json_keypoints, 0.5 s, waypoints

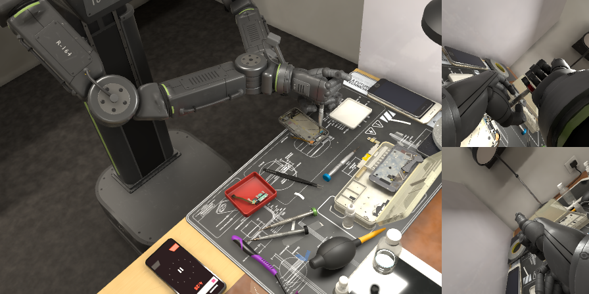R 566 209 160, 40 91 -5, 92 -40 0, 0, tips 46 84 65, 19 39 47, 4 38 45, -11 35 39, -24 37 53. L 550 153 87, 79 -62 0, -62 -79 0, 12, tips 14 -22 91, 14 -57 91, 5 -36 62, -8 -33 55, -18 -33 50. Base. Camera 937 -415 763, -53 39 -75, 69 72 -11
{"right": {"points": [517.4, 99.6, 165.5, 556.4, 213.4, 159.5, 574.7, 205.3, 159.5], "thumb": [45.6, 84.2, 65.2], "index": [19.3, 39.1, 47.3], "middle": [4.0, 37.6, 44.8], "ring": [-10.9, 35.3, 39.2], "little": [-23.8, 36.5, 53.1]}, "left": {"points": [455.4, 226.9, 87.3, 539.8, 140.1, 86.9, 559.7, 165.4, 86.9], "thumb": [14.4, -21.6, 90.9], "index": [14.3, -56.6, 91.3], "middle": [5.5, -36.1, 62.0], "ring": [-8.1, -33.3, 55.2], "little": [-18.1, -33.1, 49.5]}, "base": [0.0, 0.0, 0.000]}

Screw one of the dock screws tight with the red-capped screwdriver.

{"right": {"points": [517.5, 99.5, 165.1, 556.6, 213.3, 159.3, 574.9, 205.2, 159.3], "thumb": [45.7, 84.3, 65.2], "index": [19.9, 41.1, 47.2], "middle": [4.0, 39.7, 44.4], "ring": [-11.0, 36.6, 38.6], "little": [-24.1, 37.5, 52.8]}, "left": {"points": [455.5, 227.1, 86.5, 542.8, 144.0, 86.1, 556.9, 161.9, 86.1], "thumb": [14.3, -26.6, 89.9], "index": [14.8, -47.3, 91.5], "middle": [5.5, -36.0, 62.1], "little": [-18.0, -33.1, 49.6]}, "base": [0.1, 0.0, 0.000]}
